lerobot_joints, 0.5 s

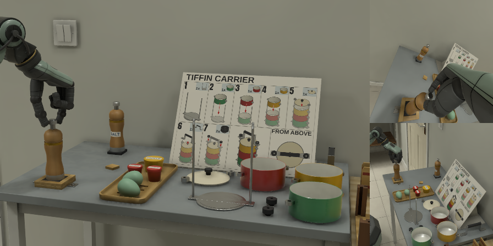R joints 32 -1 133 1 -95 -1, 457 -209 180, 0 0 -100, 86 -51 0, 13, tips 19 33 149, 21 76 150, 8 54 84, -14 51 75. Torso joints 722. Camera -801 -901 489, 94 25 -22, 26 -97 1
{"j1.pos": 32.1, "j2.pos": -1.3, "j3.pos": 133.5, "j4.pos": 1.1, "j5.pos": -95.0, "j6.pos": -1.2, "grip.pos": 11, "thumb_x.pos": 19.3, "thumb_y.pos": 33.3, "thumb_z.pos": 148.7, "index_x.pos": 21.4, "index_y.pos": 76.3, "index_z.pos": 149.9, "middle_x.pos": 8.2, "middle_y.pos": 54.3, "middle_z.pos": 84.2, "ring_x.pos": -13.7, "ring_y.pos": 50.5, "ring_z.pos": 74.9, "t1.pos": 721.5}

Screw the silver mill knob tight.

{"j1.pos": 32.1, "j2.pos": -1.3, "j3.pos": 133.5, "j4.pos": 1.0, "j5.pos": -95.0, "j6.pos": -1.2, "grip.pos": 0, "thumb_x.pos": 6.6, "thumb_y.pos": 45.1, "thumb_z.pos": 147.8, "index_x.pos": 35.3, "index_y.pos": 65.0, "index_z.pos": 149.1, "middle_x.pos": 8.2, "middle_y.pos": 54.2, "middle_z.pos": 83.4, "ring_x.pos": -13.7, "ring_y.pos": 50.5, "ring_z.pos": 75.0, "t1.pos": 721.5}
